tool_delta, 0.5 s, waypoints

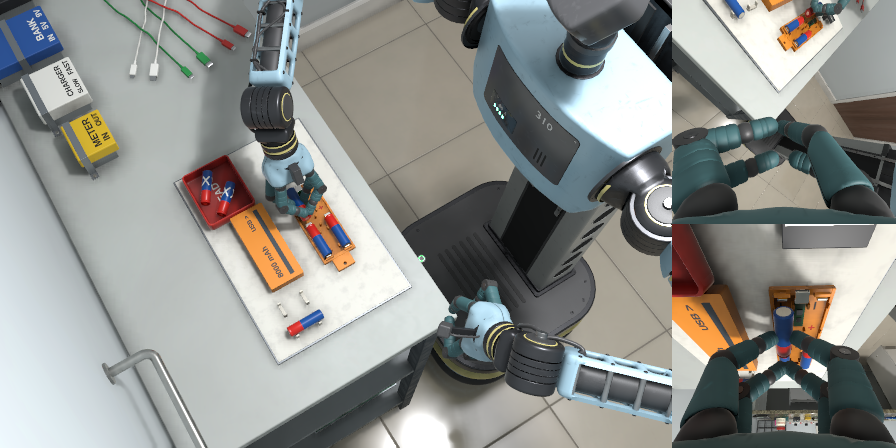R -73 1285 583, 20 91 -35, 87 0 50, 9, tips 19 -12 129, 19 13 130, -19 6 128, -19 -3 127. L 177 1203 366, -33 76 56, 23 -52 83, 0, tips 1 -1 132, 19 -13 106, -19 -12 106, -19 12 105. Base. Camera 1340, -1 92 39, 100 1 0

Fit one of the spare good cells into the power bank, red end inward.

R508499520499500498491t500526485i500459469m500468475r500532474 L500500500t500499500i500500500m500500500r500500500
